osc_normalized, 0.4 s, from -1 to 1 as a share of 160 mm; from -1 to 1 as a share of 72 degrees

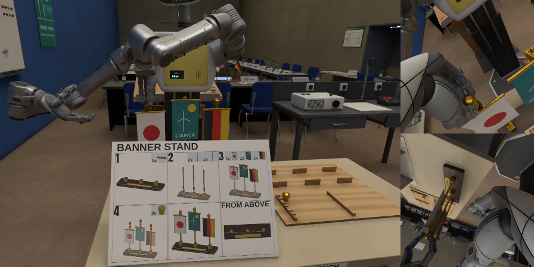R 407 -428 293, 23 91 33, -10 36 -93, 104, tips 9 -10 133, 25 112 135, 7 113 135, -11 113 131. L 496 -173 315, -1 -1 -100, 100 4 -1, 16, tips 16 -36 133, 25 -67 135, 6 -68 135, -11 -62 131. Base. Camera 1476 -156 509, -94 16 -31, 16 99 2

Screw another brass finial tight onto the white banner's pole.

[0.000, 0.000, 0.000, 0.000, 0.000, 0.000, -1.00, 0.000, 0.000, 0.000, 0.000, 0.000, 0.000, 0.000, 0.000, 0.000, 0.000, 0.000, 0.000, -0.001, -0.001, 0.001, -0.003, 0.000, -0.321, 0.97, -0.013, 0.115, 0.051, 0.008, -0.075, 0.031, 0.001, -0.050, 0.020, 0.000, 0.000, 0.000, 0.000, 0.000, 0.000]
